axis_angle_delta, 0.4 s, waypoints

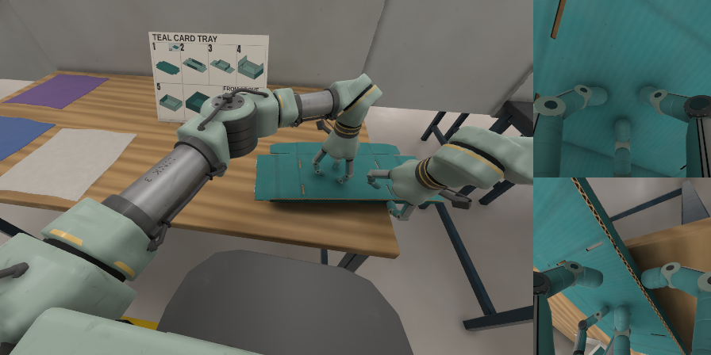R 477 -228 852, 42 7 -91, -58 79 -21, 44, tips 0 -30 133, 26 15 132, -26 15 132. L 558 -101 816, 1 0 -100, 93 -36 1, 40, tips 0 30 145, 24 -13 145, -24 -13 145. Base. Head 10 48. Camera 102 12 1278, 65 12 -75, 18 -98 0

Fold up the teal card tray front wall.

right position: -0.2 0.0 -0.2; rotation: -0.15 0.85 0.50 0.1; gripper: 4.4; thumb: 0.0 0.0 0.0; index: -0.1 0.0 0.1; middle: 0.0 0.0 0.0
left position: -0.1 0.2 -0.4; rotation: 0.47 0.87 0.17 0.6; gripper: 5.1; thumb: 0.0 0.3 0.1; index: 0.5 -0.3 0.2; middle: -0.6 -0.4 0.2
